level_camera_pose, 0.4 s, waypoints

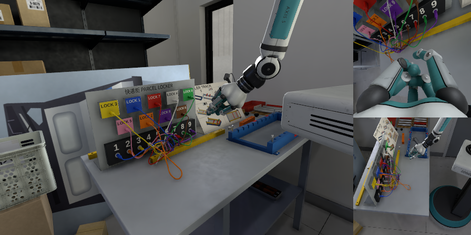R 131 184 707, -64 67 38, 53 74 -41, 26, tips 0 17 122, 16 -5 147, -15 -21 74, 13 -14 97, -16 -5 146. Base. Camera 386, -2 27 96, 100 7 0
R533546427436567538553574459026t500500500i500500500m500500500r500500500l500500500 B500500500

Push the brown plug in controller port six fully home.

done
